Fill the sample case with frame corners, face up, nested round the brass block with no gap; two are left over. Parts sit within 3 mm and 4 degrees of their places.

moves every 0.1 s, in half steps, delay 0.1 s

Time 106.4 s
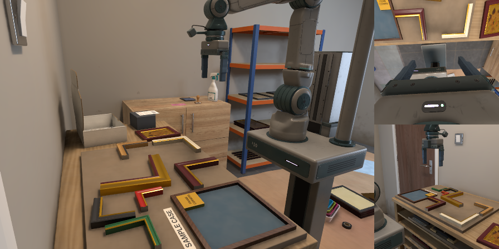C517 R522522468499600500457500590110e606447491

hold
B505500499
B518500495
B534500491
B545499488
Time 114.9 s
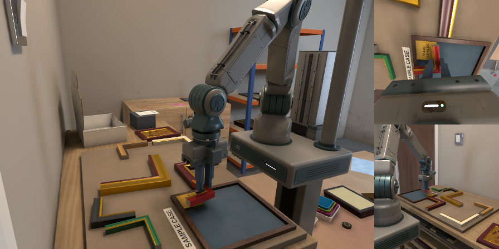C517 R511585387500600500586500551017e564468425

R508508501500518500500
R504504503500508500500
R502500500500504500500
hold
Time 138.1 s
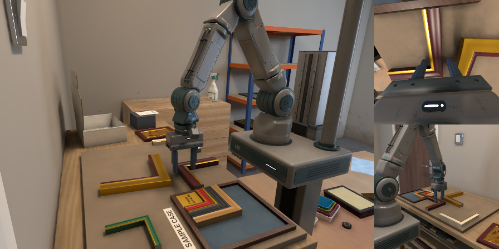C517 R497592427499600500408499461052e539462459

R500500500500500500460
R500500500500500500460
R500500500500500500460
R500500500500500500490
R500498500500500500490
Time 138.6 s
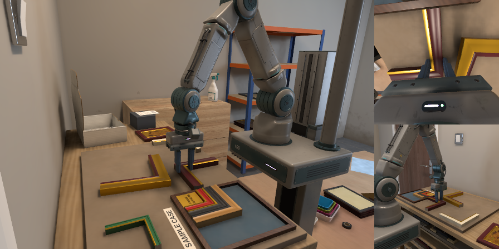C517 R497592427499600500408499461031e539462459

R500490500500500500490
R500478500
R500464500
R500456498500502500500
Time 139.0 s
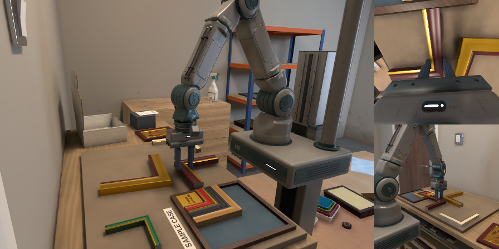C517 R497589427499600500408499461031e540462460

R507460491500516500500
R517470482500534500500
R524484471500554500500
R529496466500568500500
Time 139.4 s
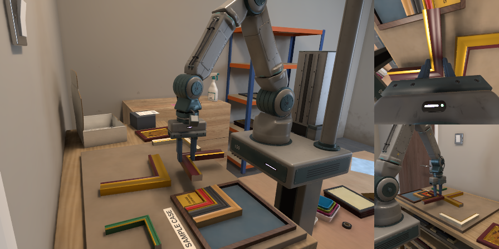C517 R499582424499600500403499477031e546458461

R531500462500572500500
R531500462500574500500
R531498462500574498500
R531498462500574498500
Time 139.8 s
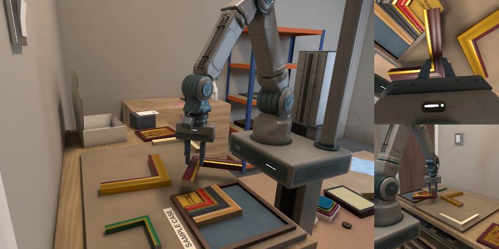C517 R506582416499600500404499529031e551458456

R533500462500574500500
R534500460500574502500e531500468
R532500460498574500500e531502468
R532498460498574500500e526502471
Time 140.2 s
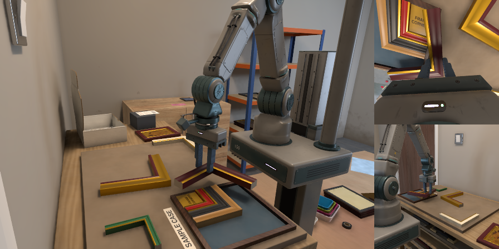C517 R513582408499600500433499574031e556458449

R531498462500574500500
R531498462500574500500
R531500462500576500500
R531500462500576500500
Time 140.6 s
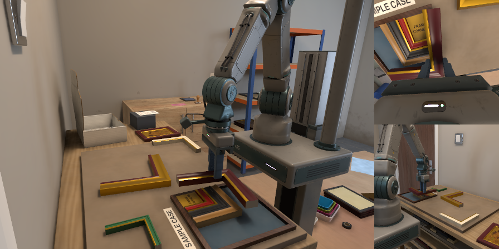C517 R520581400500600500481500598031e561458443

R533500462500574500500
R534500460498574500500
R531498462498574502500
R531500462500574502500
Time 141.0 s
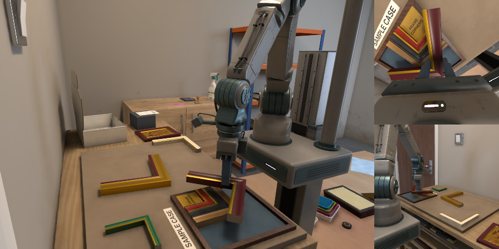C517 R527582391500600500535500594031e567460438

R531502462500574500500
R532504460500574500500
R527510465500566500500
R524516471500556500500
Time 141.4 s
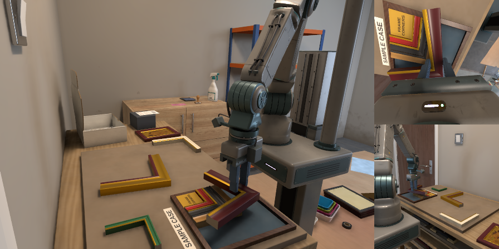C517 R534582383500600500578500563031e574462432

R517514480498540500500
R510508487498524502500
R504504497500512502500
R502502498
